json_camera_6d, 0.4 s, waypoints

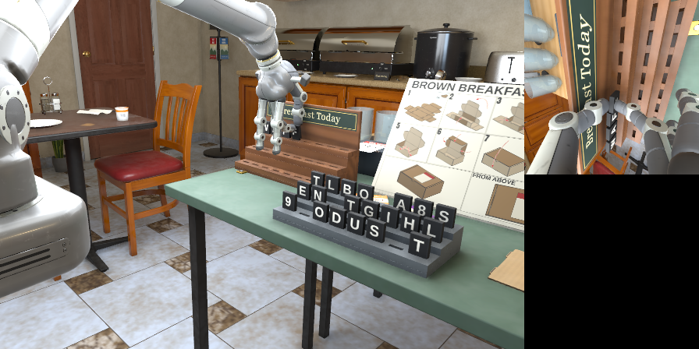R 84 -141 1131, 36 72 60, -62 66 -42, 6, tips 0 -15 176, 30 111 167, 0 14 178, -30 111 168. Base. Camera 340, 1 -96 -29
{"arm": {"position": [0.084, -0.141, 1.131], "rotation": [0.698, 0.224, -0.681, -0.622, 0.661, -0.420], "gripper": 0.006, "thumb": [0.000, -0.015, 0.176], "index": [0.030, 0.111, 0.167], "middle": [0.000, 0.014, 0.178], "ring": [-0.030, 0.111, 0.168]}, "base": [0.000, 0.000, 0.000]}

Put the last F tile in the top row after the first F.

{"arm": {"position": [0.085, -0.139, 1.132], "rotation": [0.698, 0.222, -0.681, -0.602, 0.697, -0.389], "gripper": 0.000, "thumb": [0.000, -0.012, 0.175], "index": [0.030, 0.111, 0.168], "middle": [0.000, 0.008, 0.176], "ring": [-0.030, 0.111, 0.167]}, "base": [0.000, 0.000, 0.000]}
